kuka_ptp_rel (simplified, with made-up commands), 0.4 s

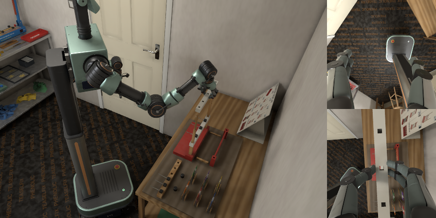R joints 48 15 82 30 -112 55, 653 -277 450, 31 26 -91, 66 -75 0, 20, tips 0 -18 144, 12 18 146, -12 18 146. L joints -32 4 135 1 -103 89, 243 255 185, 0 4 -100, -5 -100 -4, 126, tips 0 75 145, 12 -74 147, -12 -74 147. Torso joints 916. Base. Camera -23 -1237 1329, 29 69 -66, 94 -35 5

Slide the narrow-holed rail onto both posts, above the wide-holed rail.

R: PTP_REL {A1 -1.02, A2 0.01, A3 0.19, A4 -0.26, A5 0.96, A6 -0.36}
R: GRIP(4.7)
L: PTP_REL {A1 0.00, A2 -0.23, A3 0.02, A4 -0.23, A5 -0.02, A6 -0.17}
